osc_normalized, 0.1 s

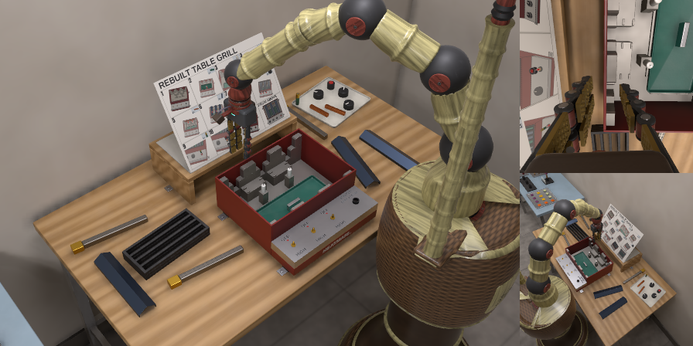R 632 195 202, 0 0 -100, -100 7 0, 35. Base. Camera -371 1206 1503, 48 -53 -70, -74 -67 0

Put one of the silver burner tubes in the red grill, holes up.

[0.000, -0.005, 0.001, 0.000, 0.000, 0.000, 0.46, 0.001, 0.016, 0.000]
